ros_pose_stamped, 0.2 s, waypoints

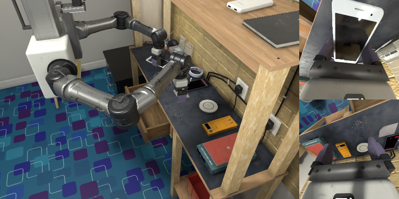R 549 -319 202, 0 0 -100, 0 100 0, 94. L 564 152 77, -1 0 -100, 77 63 -1, 78. Base. Camera 282 -1137 934, 12 73 -67, 98 -19 -4
right_pose: {position: {x: 0.5489, y: -0.3190, z: 0.2017}, orientation: {x: 0.000, y: 1.000, z: -0.001, w: 0.000}}
right_gripper: {position: 0.0940}
left_pose: {position: {x: 0.5642, y: 0.1517, z: 0.0773}, orientation: {x: -0.429, y: -0.903, z: 0.002, w: 0.003}}
left_gripper: {position: 0.0775}
base: {forward: 0.0000, left: 0.0000, turn_left: 0.000}

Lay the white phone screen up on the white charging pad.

right_pose: {position: {x: 0.5490, y: -0.3203, z: 0.2022}, orientation: {x: 0.000, y: 1.000, z: 0.000, w: 0.000}}
left_pose: {position: {x: 0.5644, y: 0.1502, z: 0.0781}, orientation: {x: -0.428, y: -0.904, z: 0.001, w: 0.002}}
left_gripper: {position: 0.0630}
base: {forward: 0.0070, left: -0.0520, turn_left: -0.105}
